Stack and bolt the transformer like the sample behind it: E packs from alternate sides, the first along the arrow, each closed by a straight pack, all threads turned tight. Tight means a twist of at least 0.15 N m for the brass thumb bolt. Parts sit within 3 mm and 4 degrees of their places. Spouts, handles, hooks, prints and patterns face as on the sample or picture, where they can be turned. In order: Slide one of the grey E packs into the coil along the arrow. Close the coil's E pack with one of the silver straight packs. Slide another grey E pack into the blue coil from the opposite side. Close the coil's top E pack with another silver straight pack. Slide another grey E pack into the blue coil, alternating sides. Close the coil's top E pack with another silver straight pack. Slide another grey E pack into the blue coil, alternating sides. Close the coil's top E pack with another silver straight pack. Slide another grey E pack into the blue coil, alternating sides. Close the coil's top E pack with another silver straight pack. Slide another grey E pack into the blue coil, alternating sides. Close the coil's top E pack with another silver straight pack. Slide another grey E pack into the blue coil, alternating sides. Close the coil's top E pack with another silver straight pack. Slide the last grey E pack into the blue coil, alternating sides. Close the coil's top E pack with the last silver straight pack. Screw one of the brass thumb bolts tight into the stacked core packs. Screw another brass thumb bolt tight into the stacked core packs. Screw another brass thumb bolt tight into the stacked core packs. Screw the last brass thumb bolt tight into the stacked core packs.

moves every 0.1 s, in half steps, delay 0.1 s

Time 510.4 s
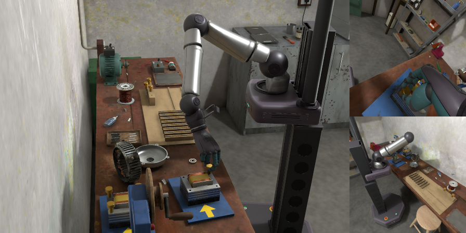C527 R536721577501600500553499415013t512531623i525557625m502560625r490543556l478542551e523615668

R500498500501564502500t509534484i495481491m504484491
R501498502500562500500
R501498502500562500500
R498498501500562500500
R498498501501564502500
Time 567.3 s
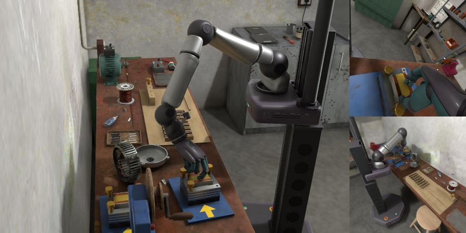C527 R521720563500600500586500449030t518526624i524571625m506571625r490540566l479539559e526613637

R468500506t496496501
R473500519t498495501
R479500525t500494501
R488498532t502494501
R500498533
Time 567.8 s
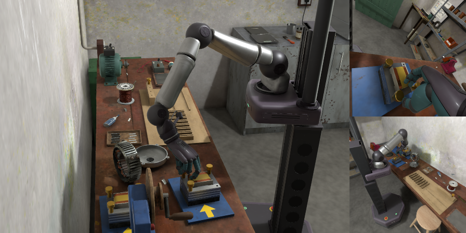C527 R514721565500600499586500449033t511523624i524571625m506571625r490540566l479539559e525616637

R512498532t505497501
R525498526t505499500e507482510
R531498514t505501500
R532500503t503503499
R531500490t502504499
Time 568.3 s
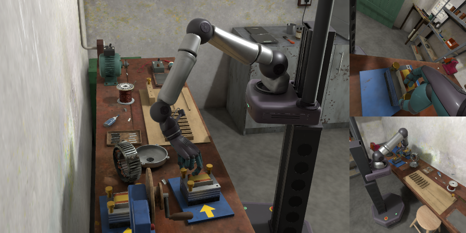C527 R517721570500600500586500449039t516517625i524571625m506571625r490540566l479539559e525613640

R529500482t500505499
R521498473t499506500
R508498465t497506500
R489498467t495504500
R476500476
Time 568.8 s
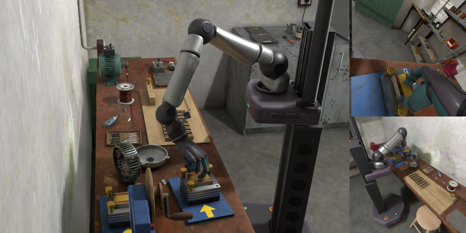C527 R522721565500600500586500449032t518525624i524571625m506571625r490540566l479539559e526612637

R468500493t496499500
R468498506t497497500
R473498519t498495500
R479500525t500494501
R488500532t502493501
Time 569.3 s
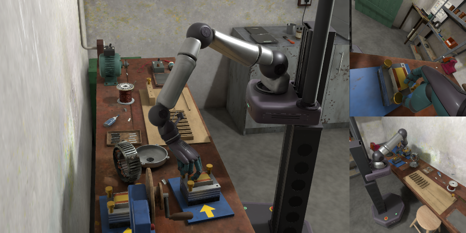C527 R515721564500600500586500449030t511526623i524571625m506571625r490540566l479539559e525616636

R497498532t504494501
R505498524t506496501
hold
Rt504500500
Rt502502500
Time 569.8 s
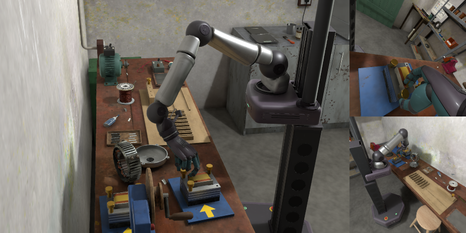C527 R514721568500600500586500449038t516519625i524571625m506571625r490540566l479539559e525615639

Rt502502499
R503498503t501503499
R511498510t500503499
R522498514t500504500
R529498511t500505500
R534498502
R533498489t500507499
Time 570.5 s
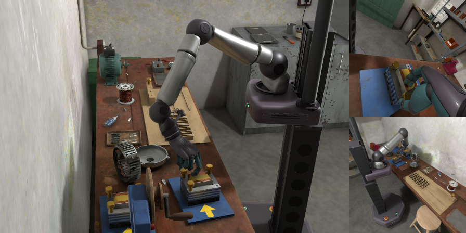C527 R516721570500600500586500449038t516518625i524571625m506571625r490540566l479539559e525613640

R530498480
R519498469t498507499
R506498466t497503500
R489500467t496501500
R477500478t498498500
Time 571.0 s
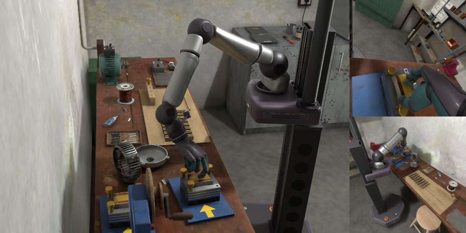C527 R522721565500600500586500449030t516526624i524571625m506571625r490540566l479539559e526613637

R470498492t499497500
R468498506t500496501
R471498518t501495501
R477500526t501494501
R485500533t502494501
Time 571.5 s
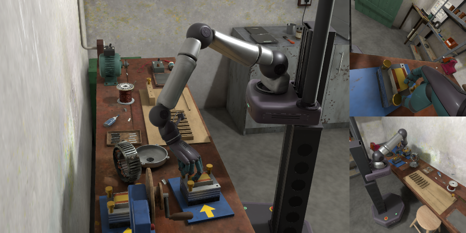C527 R516721563500600500586500449031t513526624i524571625m506571625r490540566l479539559e525616636

R493500536t503503501i500497501m501496501
R494500531t503501500
R492500521i500496500m500495500
Ri500494500m500494500
Ri500494500m500494500
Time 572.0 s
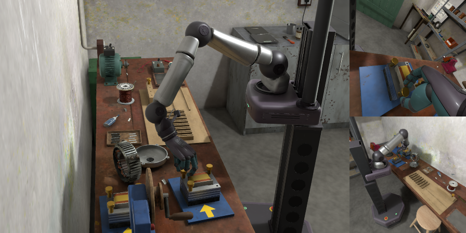C527 R512721569500600500586500449030t514523625i524568626m506567626r490540566l479539559e524616640

Ri500494500m500495500
Ri500494500m500494500
Ri500494499m500499499
Rt501505499i499497499m500497498
Rt502517496i498493497m499492496r500500498l500500499
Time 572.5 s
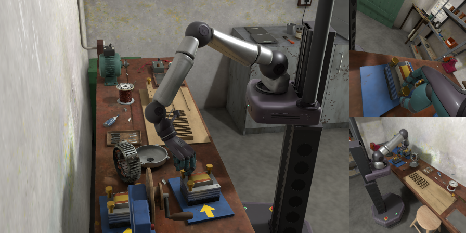C527 R512721569500600500586500449022t515523624i525560626m506561626r490540566l479539559e524616640

Rt503529490i497486494m499486493r500500497l501500497
R500498504500504500500t504535485i497481492m499482491r500500497
R499498503500524500500t504533486r500500497l501501497
R502496504500548500500t504533486i496481492m498481491r500500497
R502496504500572500500r500500497l500501498e515456533
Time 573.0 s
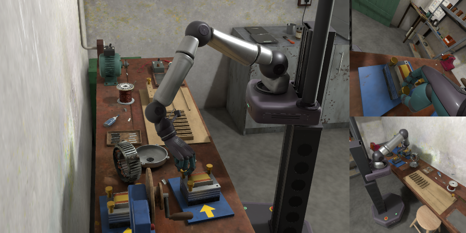C527 R512721569500600500582500443015t515529623i526559625m508560625r490540562l479540556e524615640

R502498504500588500500t505534485m496480490r500500497l500500498
R503498505500598500500l500500498
R502498504500600500500r500501497l500501498
R502498504500600500500
R502498504500600500500m502484491l500501499
